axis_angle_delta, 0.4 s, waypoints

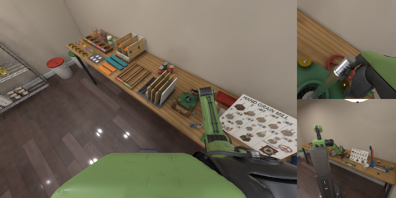R 550 -396 130, 0 0 -100, 74 -67 0, 1, tips 3 35 125, 27 57 126, 7 45 69, -10 41 62. Base. Head 0 58. Camera 118 -1 803, 53 0 -85, 0 -100 0

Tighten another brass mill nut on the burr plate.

position: 0.0 0.0 0.0; rotation: -0.48 0.59 -0.65 0.1; gripper: 0.0; thumb: 1.6 1.3 -0.5; index: -0.7 -1.3 -0.7; middle: 0.0 0.0 -0.1; ring: 0.0 0.0 0.0
base: 0.0 0.0 0.0
